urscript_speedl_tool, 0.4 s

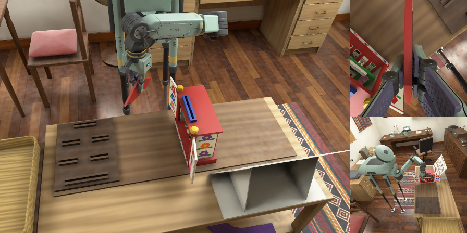R -100 736 817, -1 100 0, -88 -1 48, 7. Base. Camera 1782, 3 74 68, 100 -5 0

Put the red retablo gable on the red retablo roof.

speedl(in_tool([-0.064, -0.247, -0.003, 0.01, 0.01, -0.85]), a=5)
rq_move(255)
set_base([0.000, 0.000, 0.000])
